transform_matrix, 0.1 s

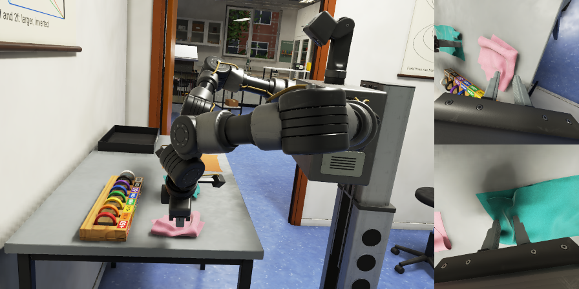R 496 32 14, 0 1 -100, 19 -98 -1, 26. L 475 319 70, 3 -55 -84, -6 83 -55, 27. Base. Camera 406 1113 464, -1 -97 -25, -100 -1 9
right matrix: 0.981 0.194 0.003 0.496 0.194 -0.981 0.008 0.032 0.005 -0.007 -1.000 0.014; gripper: 0.026
left matrix: -0.998 -0.064 0.029 0.475 -0.069 0.835 -0.546 0.319 0.011 -0.547 -0.837 0.070; gripper: 0.027
base: 0.000 0.000 0.000

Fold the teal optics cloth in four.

right matrix: 0.981 0.195 0.001 0.497 0.195 -0.981 0.000 0.029 0.001 0.000 -1.000 0.009; gripper: 0.024
left matrix: -0.998 -0.064 0.028 0.475 -0.069 0.835 -0.546 0.319 0.012 -0.547 -0.837 0.070
